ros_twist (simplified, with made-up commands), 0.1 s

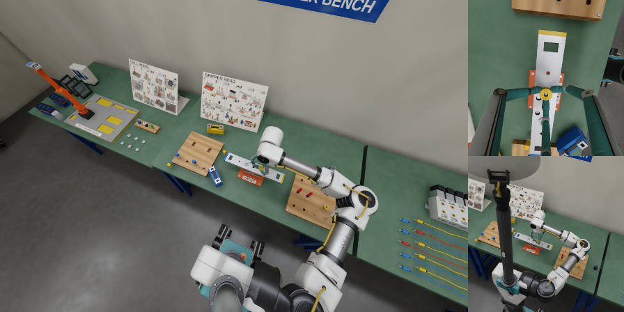R 519 46 116, 1 1 -100, -91 41 0, 22, tips 0 -17 199, 15 9 199, -15 9 199. Base. Camera 114 22 973, 43 19 -88, 41 -91 0

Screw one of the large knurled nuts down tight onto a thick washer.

twist: {linear: {x: -0.002, y: 0.004, z: -0.001}, angular: {x: 0.00, y: 0.00, z: -2.22}}
gripper: {position: 0.008}
thumb: {thumb_x: 0.000, thumb_y: 0.000, thumb_z: 0.000}
index: {index_x: 0.000, index_y: 0.000, index_z: 0.000}
middle: {middle_x: 0.000, middle_y: 0.000, middle_z: 0.000}
cmd_vel: {linear: {x: 0.000, y: 0.000}, angular: {z: 0.00}}
